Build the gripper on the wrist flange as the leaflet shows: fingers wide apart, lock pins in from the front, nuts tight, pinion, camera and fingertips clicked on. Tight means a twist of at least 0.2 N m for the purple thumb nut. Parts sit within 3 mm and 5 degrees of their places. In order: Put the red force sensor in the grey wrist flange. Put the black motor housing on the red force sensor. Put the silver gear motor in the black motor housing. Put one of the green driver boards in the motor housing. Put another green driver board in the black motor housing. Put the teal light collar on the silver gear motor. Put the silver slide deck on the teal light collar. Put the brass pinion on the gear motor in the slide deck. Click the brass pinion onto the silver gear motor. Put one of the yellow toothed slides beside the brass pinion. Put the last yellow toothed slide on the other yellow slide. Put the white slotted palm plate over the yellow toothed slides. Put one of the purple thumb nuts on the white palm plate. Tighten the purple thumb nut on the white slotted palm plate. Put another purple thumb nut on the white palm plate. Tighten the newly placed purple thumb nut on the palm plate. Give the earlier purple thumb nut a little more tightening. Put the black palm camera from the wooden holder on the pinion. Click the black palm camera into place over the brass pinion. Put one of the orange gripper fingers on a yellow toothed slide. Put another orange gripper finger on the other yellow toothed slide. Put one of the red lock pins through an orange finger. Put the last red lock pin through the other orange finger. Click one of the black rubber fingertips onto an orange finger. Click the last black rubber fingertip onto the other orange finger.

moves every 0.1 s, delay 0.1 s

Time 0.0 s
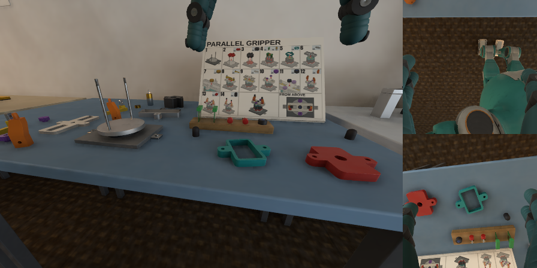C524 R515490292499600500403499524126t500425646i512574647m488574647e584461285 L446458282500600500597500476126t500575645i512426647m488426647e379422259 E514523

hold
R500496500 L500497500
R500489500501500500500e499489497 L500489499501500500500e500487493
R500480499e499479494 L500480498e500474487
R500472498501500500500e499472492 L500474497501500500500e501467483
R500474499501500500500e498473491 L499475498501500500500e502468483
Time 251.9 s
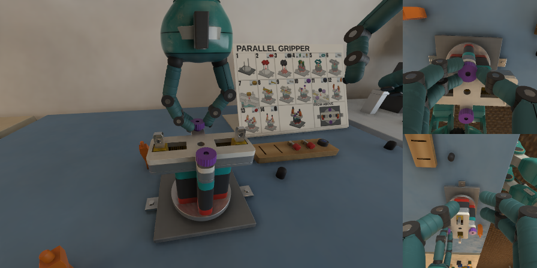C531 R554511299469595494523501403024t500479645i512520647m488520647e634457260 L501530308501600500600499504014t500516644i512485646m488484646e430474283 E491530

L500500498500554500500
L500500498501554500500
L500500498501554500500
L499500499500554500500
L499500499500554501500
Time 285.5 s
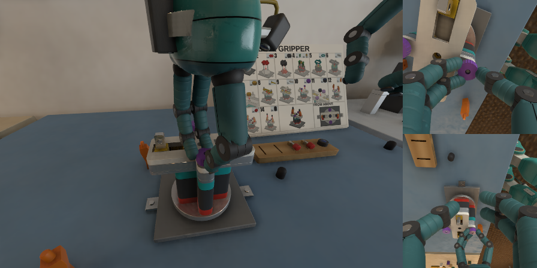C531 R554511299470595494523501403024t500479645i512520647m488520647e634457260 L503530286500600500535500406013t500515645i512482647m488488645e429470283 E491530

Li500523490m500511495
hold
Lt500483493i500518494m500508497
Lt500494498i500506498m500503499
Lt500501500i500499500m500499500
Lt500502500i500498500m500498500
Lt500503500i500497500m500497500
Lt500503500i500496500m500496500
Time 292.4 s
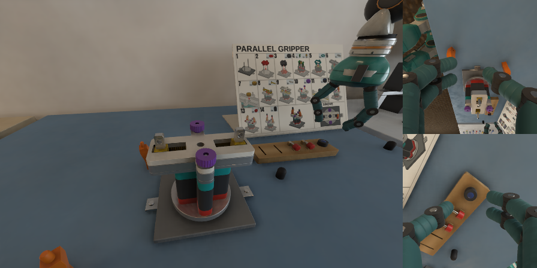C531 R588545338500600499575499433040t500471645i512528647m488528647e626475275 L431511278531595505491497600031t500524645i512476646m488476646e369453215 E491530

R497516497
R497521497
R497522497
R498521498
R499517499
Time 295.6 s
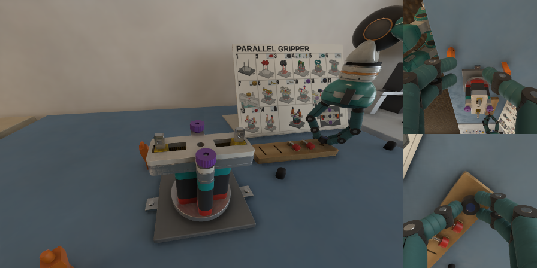C531 R586554337500600499575500434015t500482645i512514647m488515646e625479275 L431511278531595505491497600031t500524645i512476646m488476646e369453216 E491530

R500487500
R500492500
hold
R500499500
hold
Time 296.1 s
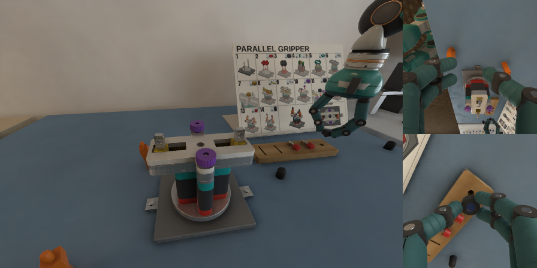C531 R586550337500600499575499434015t500482645i512514647m488515646e626477275 L431511278531595505491497600031t500524645i512476646m488476646e369453216 E491530

hold
R495490498500497500500
R489478495500494500500
R484466493500492500500
R480458491500491500500
R478455489500490500500
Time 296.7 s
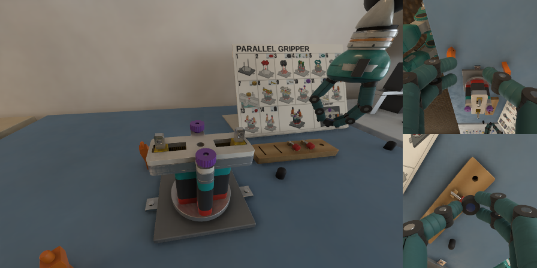C531 R580537334500600500582500442015t500482645i512514647m488515646e626472275 L431511278531595505491497600031t500524645i512476646m488476646e368453216 E491530

R477456489500489499500
R475457489500489499500
R472460487499489500500
R467465485499489500500
R463471483500489500500
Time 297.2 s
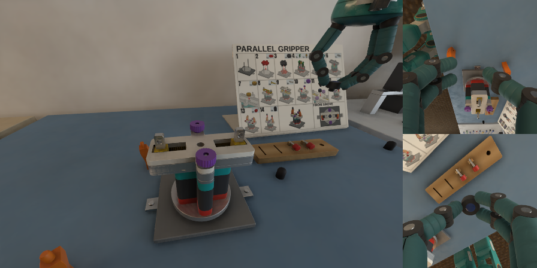C531 R565514327501600500592499461015t500482645i512514647m488515646e622465279 L431511278531595505491497600031t500524645i512476646m488476646e369453216 E491530

R459478481500490500500e483492516
R456485480500490500500
R454492479499489500500
R454497478500489500500
R454503478500490500500
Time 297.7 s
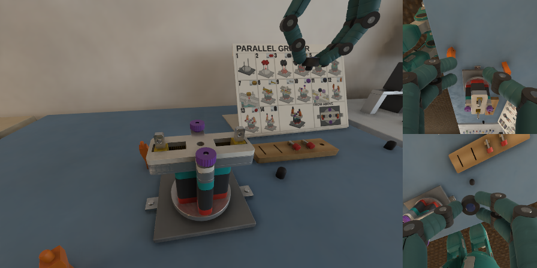C531 R542507316502600501598498480015t500482645i512514647m488515646e609463289 L431511278531595505491497600031t500524645i512476646m488476646e368452216 E491530

R454507479500490500500
R455512479500489500500
R456516479500489500500
R458520480500490500500
R460523482500490500500
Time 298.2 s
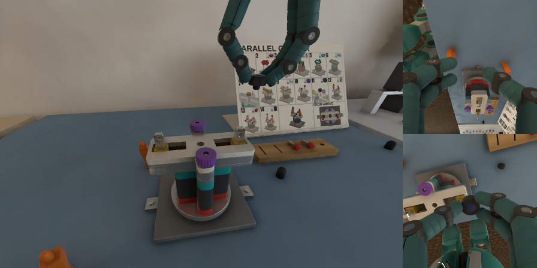C531 R517514304502600502600498500015t500482645i512514647m488515646e590468300 L431511278531595505491497600031t500524645i512476646m488476646e369452216 E491530

R465526484500490500500
R470525486500491500500
R477520489500493500500
R484514492500495500500
R492508496
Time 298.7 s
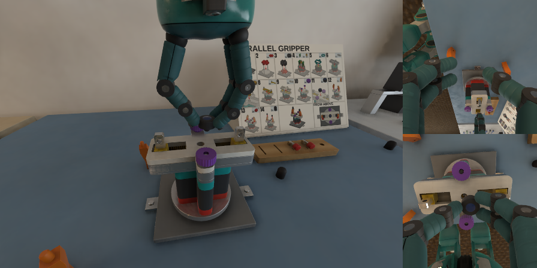C531 R503525297503600502599497515015t500482645i512514647m488515646e575475303 L431511278531595505491497600031t500524645i512476646m488476646e369452216 E491530

hold
hold
hold
R500504500
R500508501499500501500
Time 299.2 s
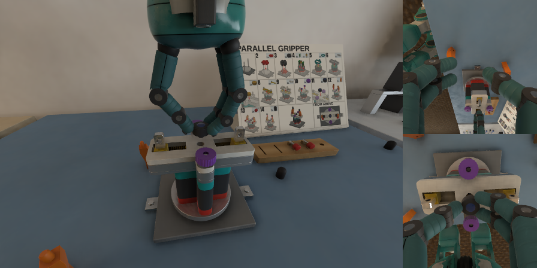C531 R502527297503600502599497515015t500482645i512514647m488515646e575476303 L431511278531595505491497600031t500524645i512476646m488476646e368452216 E491530

R500509501
R501508501
R500506500
R500505500
hold
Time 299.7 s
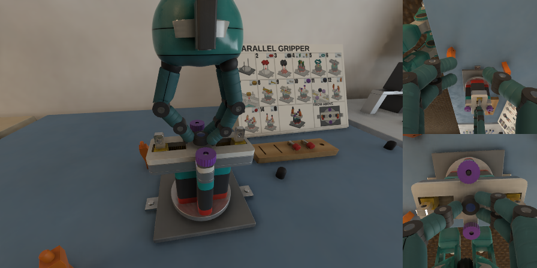C531 R502530297502600501599498515015t500482645i512514647m488515646e575478303 L431511278531595505491497600031t500524645i512476646m488476646e368452216 E491530

hold
hold
Rt500502499i500497499m500498499
Rt500501500i500499500m500499500
Rt500499500i500502500m500502500
Rt500497500i500503500m500503500
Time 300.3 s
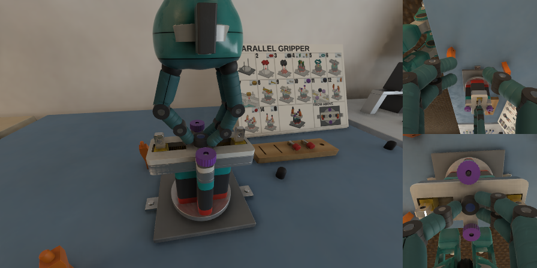C531 R502531297502600501599498515016t500481645i512515647m488515647e576479303 L431511278531595505491497600031t500524645i512476646m488476646e368452216 E491530

Rm500503500
hold
Rt500501500i500504500m500502500
Rt500501500i500503500
R500498500
R499494500499500500500m500501500
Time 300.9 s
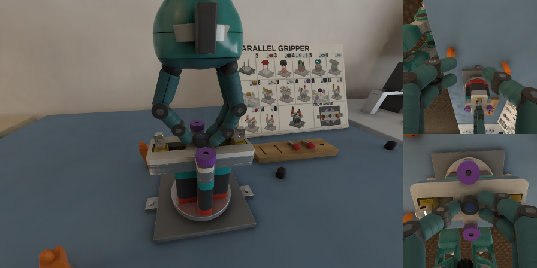C531 R502531297502600501599498515022t500480645i512519647m488519647e576478303 L431511278531595505491497600031t500524645i512476646m488476646e368452216 E491530

R498491500499500501500
R498490500499500501500t500499501
R499492499499500501500
R499496500
hold
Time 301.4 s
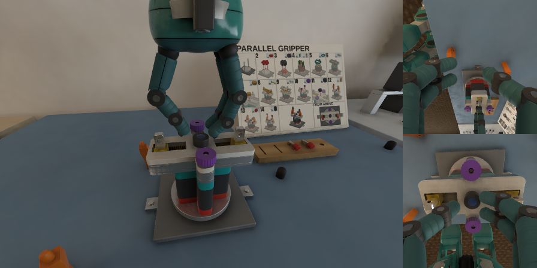C531 R501527297501600500599499515023t500479646i512520647m488520647e575477303 L431511278531595505491497600031t500524645i512476646m488476646e368452216 E491530

hold
Rt500506500i500494500m500495500
hold
Rt500506500i500494500m500495500
Rt500506500i500495500m500495500
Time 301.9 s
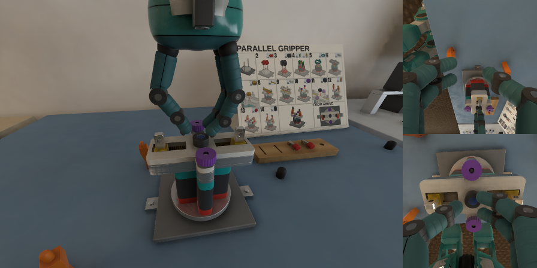C531 R501526297500600500599500515014t500484646i512515647m488516647e575477303 L431511278531595505491497600031t500524645i512476646m488476646e368452216 E491530

Rt500503499i500498499m500498499
Rt500509497i500493498m500494498
R500501500t500503499i500498499m500499500
R500504500t500506498i500495499m500496499
R500505500t500497501i500501501m500500501
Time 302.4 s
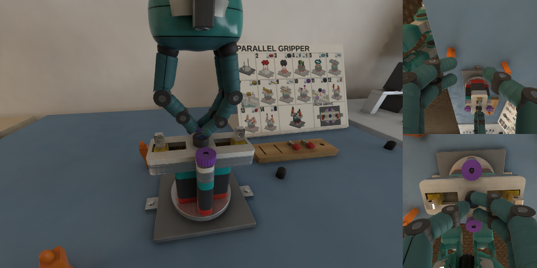C531 R501527297500600500599500515001t500492644i512509646m488511646e575477303 L431511278531595505491497600031t500524645i512476646m488476646e368452216 E491530

R500505500
R500504500
R500505500t500498501i500502501
R500507500i500503501
R500509500
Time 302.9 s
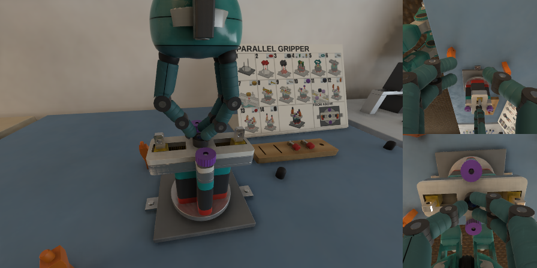C531 R501528297501600500599499515003t500488645i512508645m488509645e575478303 L431511278531595505491497600031t500524645i512476646m488476646e368453216 E491530

Ri500504502m500502502
Ri500505502
Ri500506503m500503503
hold
Ri500507503m500504503
R500508500i500507504m500504504
Ri500508504
R500505500t500493500i500517504m500513504
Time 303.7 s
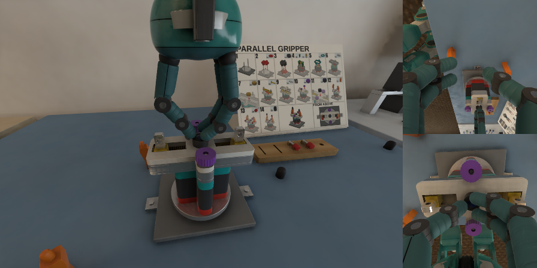C531 R501528297501600500599499515003t500488646i512508646m488509646e575478303 L431511278531595505491497600031t500524645i512476646m488476646e368453216 E491530

R500499500i500519503m500515503
R500491500t500494500i500519502m500516503
R501482500i500511501m500513502
R501479500i500497499m500500499
R500484500i500492499m500495498
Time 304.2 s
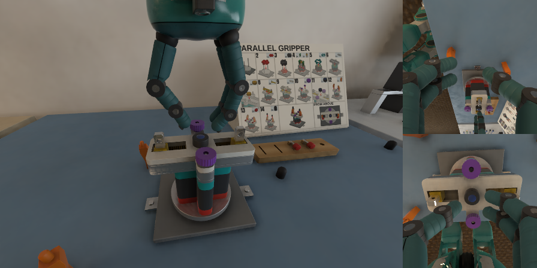C531 R501522297500600500599500515027t500481646i512526648m488524649e575474303 L431511278531595506491497600031t500524645i512476646m488476646e368452215 E491530

R499490500m500494498
R500496500i500496499m500496499
Ri500498499
hold
hold
hold
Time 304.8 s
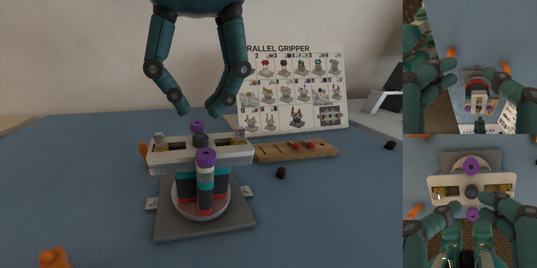C531 R501519297500600500599500515020t500481646i512518647m488518647e575473303 L431511278531595505491497600031t500524645i512476646m488476646e368452216 E491530

hold
R499501500
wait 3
R504498500500504501500 L508500509499498501500t500502500i500498500m500499500
R509495500499508502500 L517500518498497503500
R515493501499512502500 L526500528498495505500i500499500
